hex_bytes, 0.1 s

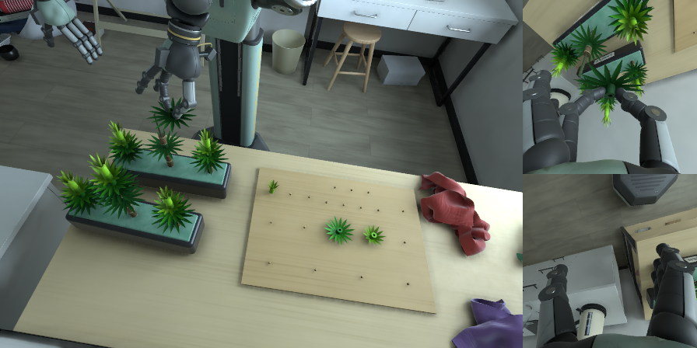R -514 553 772, 0 100 0, 95 0 -32, 126, tips 0 -75 145, 23 74 147, 0 74 147, -23 74 147. L -158 465 466, -25 92 -29, 74 -1 -68, 11, tips 0 16 145, 23 -87 141, 0 -13 147, -23 -87 141. Base. Camera 805, 7 84 55, 100 -8 0

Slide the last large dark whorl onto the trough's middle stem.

8008008008008008000008008008008008008008008008008008008007DD73C832800800800FFF800800800800800800800800800800800800800800800
